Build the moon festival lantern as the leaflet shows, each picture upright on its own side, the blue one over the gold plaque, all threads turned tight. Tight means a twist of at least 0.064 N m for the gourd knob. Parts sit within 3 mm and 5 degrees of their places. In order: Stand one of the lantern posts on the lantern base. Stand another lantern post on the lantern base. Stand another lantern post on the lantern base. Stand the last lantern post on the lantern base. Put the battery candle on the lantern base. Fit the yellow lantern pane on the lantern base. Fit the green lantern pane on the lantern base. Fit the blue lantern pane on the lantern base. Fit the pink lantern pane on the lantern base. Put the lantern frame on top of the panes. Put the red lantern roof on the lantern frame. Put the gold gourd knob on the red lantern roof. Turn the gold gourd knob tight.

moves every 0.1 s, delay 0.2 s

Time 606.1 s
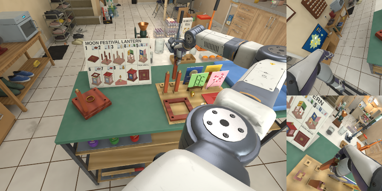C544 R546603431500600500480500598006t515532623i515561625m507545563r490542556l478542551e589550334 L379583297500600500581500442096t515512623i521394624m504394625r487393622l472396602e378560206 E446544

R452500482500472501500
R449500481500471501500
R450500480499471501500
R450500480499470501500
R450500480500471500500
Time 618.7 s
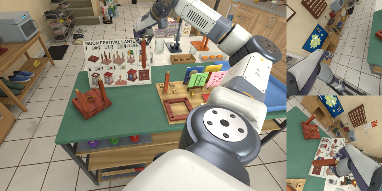C544 R492563406509593536402501522007t515532624i516562624m507545563r490543555l478541551e576548346 L379583297500600500581500442096t515512623i521394624m504394625r487393622l472396602e378561206 E446544

R446499491500510501500
R447500491500510500500e455498520
R447500492500510500500e451497519
R446499492500510500500e449496516
R446500491500510500500
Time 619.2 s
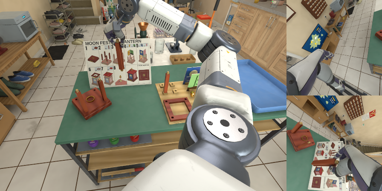C544 R464564402514593533408500539007t515532624i516562624m507545563r490543555l478541551e553548358 L379583297500600500581500442096t515512623i521394624m504394625r487393622l472396602e378561206 E446544

R446500491500510501500
R446501491500510501500t501506499
R447504492501509500500
R448511492501509500500t501508498i501492498
R450520492500509500500t501510497i501491497
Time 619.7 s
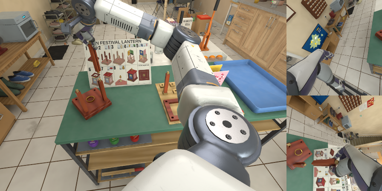C544 R435564397520593530417500556008t516531624i516562624m507545563r490543555l478541551e523546362 L379583297500600500581500442096t515512623i521394624m504394625r487393622l472396602e378561206 E446544

R453528493500509500500t501512497i502489497e453503492
R456534493501508501500t501514496i502487496
R458535493501507501500t501515495i502485495
R462539494500507501500t501517495i502483494
R467540496500506501500
